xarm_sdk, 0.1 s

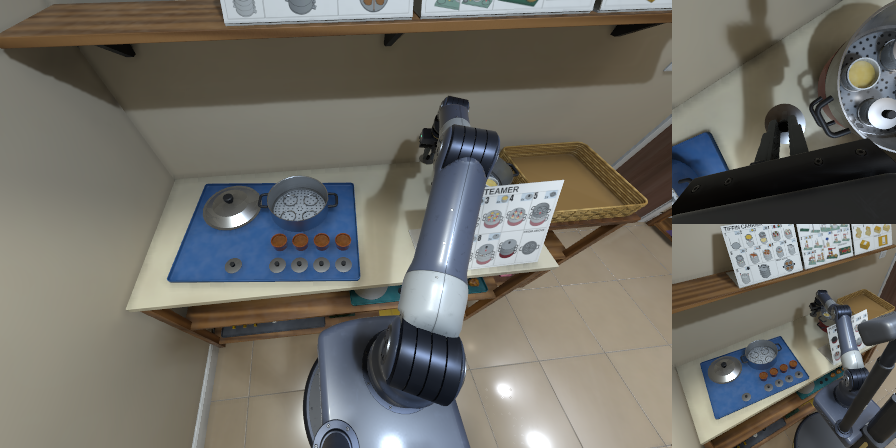R 726 -275 984, 29 -6 -96, -22 -98 0, 14. Base. Head -6 54. Camera 14 145 1593, 58 -6 -81, -10 -99 0
arm.set_servo_cartesian([726.1, -275.5, 983.6, -179.9, -17.1, -12.8])
arm.set_gripper_position(111)
base.move(0.0, 0.0, 0.0)
head.move(-5.8, 54.4)

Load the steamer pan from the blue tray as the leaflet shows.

arm.set_servo_cartesian([732.2, -294.6, 985.5, -179.9, -17.0, -14.2])
arm.set_gripper_position(2)
base.move(0.0, 0.1, 0.0)
head.move(-5.7, 54.4)
